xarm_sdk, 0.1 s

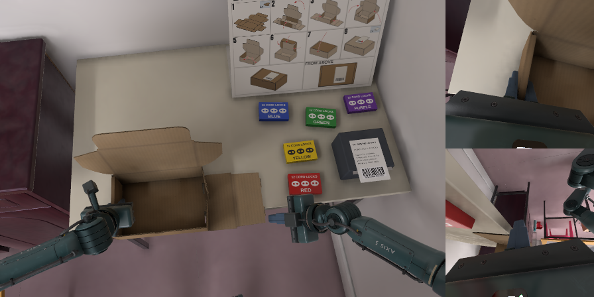R 355 -318 771, 33 54 -78, -94 20 -26, 0. L 506 60 802, 51 -10 -85, -20 -98 -1, 9. Base. Camera 210 -143 1709, 37 -10 -92, -30 -96 -1
right.set_servo_cartesian([355.3, -317.7, 771.1, -161.4, 35.1, -90.9])
right.set_gripper_position(0)
left.set_servo_cartesian([505.8, 60.3, 802.4, -179.4, -31.6, -11.6])
left.set_gripper_position(71)
base.move(0.0, 0.0, 0.0)

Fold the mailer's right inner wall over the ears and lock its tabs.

right.set_servo_cartesian([360.1, -308.7, 759.2, -161.4, 34.9, -90.9])
left.set_servo_cartesian([506.6, 59.8, 794.2, -179.1, -32.7, -11.1])
left.set_gripper_position(51)
base.move(0.0, -0.1, 0.0)
